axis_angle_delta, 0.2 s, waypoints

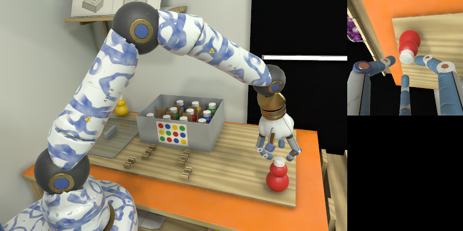R 431 -429 150, 25 -16 -95, 55 83 0, 44, tips 0 -30 147, 26 15 147, -26 15 146. Base. Camera -252 -432 617, 80 39 -45, 39 -92 -9

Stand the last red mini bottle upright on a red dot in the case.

position: 0.0 0.0 -3.0; gripper: 3.1; thumb: 0.0 0.9 0.0; index: -0.6 -0.3 0.0; middle: 0.6 -0.3 0.0
base: 0.0 0.1 0.0
